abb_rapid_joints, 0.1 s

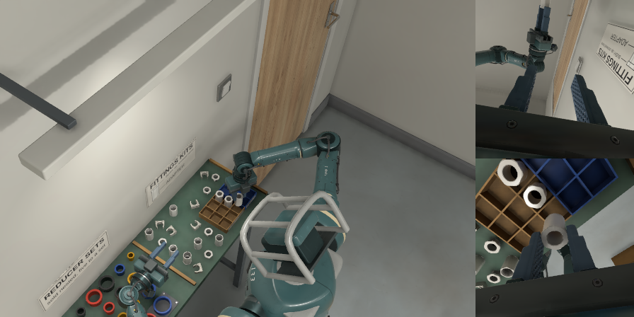R joints 102 70 -113 115 -91 78 -105, 393 -322 114, -1 0 -100, -50 -87 0, 30. L joints 23 28 -27 95 -61 65 -76, 444 38 171, -1 -100 -1, 100 -1 0, 44. Torso joints 476. Base. Camera -111 683 1764, 29 -55 -78, -83 -55 8
T_ROB_R: MoveAbsJ [101.6,70.0,-112.8,115.4,-91.4,77.9,-105.4], vmax, fine, tool0;
T_ROB_R: g_MoveTo 30.1;
T_ROB_L: MoveAbsJ [23.2,28.1,-26.7,94.6,-61.5,65.0,-75.6], vmax, fine, tool0;
T_ROB_L: g_MoveTo 44.1;
Set_torso [475.6];
Set_base [0.0,0.0,0.0];

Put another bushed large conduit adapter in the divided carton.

T_ROB_R: MoveAbsJ [100.5,69.8,-113.1,115.1,-92.1,76.8,-105.4], vmax, fine, tool0;
T_ROB_R: g_MoveTo 25.2;
T_ROB_L: MoveAbsJ [23.2,28.0,-26.7,94.6,-61.5,65.1,-75.6], vmax, fine, tool0;
Set_base [-0.2,-0.1,0.0];
